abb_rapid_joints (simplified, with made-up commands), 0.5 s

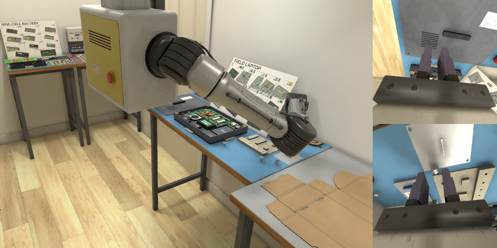R joints 47 40 -57 85 59 -89 133, 555 -287 50, 0 0 -100, -99 13 0, 27. L joints 97 68 -122 111 83 -65 -51, 439 392 124, 0 0 -100, 100 -8 0, 15. Torso joints 376. Base. Camera -433 -840 624, 57 70 -44, 79 -62 3
T_ROB_R: MoveAbsJ [47.5,40.2,-57.1,85.1,59.0,-89.4,133.3], v10, fine, tool0;
T_ROB_R: g_MoveTo 27.2;
T_ROB_L: MoveAbsJ [96.6,68.4,-121.6,111.0,82.8,-65.3,-51.1], v10, fine, tool0;
T_ROB_L: g_MoveTo 14.9;
Set_torso [376.2];
Set_base [0.0,0.0,0.0];

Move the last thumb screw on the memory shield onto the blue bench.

T_ROB_R: MoveAbsJ [46.6,39.5,-57.0,83.8,57.9,-88.3,134.7], v30, fine, tool0;
Set_base [0.1,0.0,0.0];
